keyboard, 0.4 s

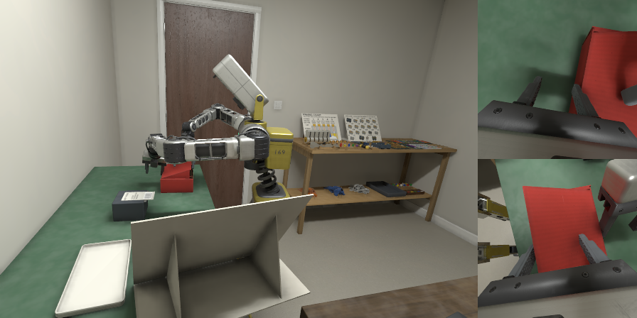R -259 418 1271, -4 87 -49, -98 -14 -17, 81. L -399 447 1234, -20 87 44, 97 14 18, 60. Base. Camera 517, 2 28 96, 100 -6 0

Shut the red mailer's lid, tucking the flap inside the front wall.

R> d8 f2 w1 i2 l7 z12
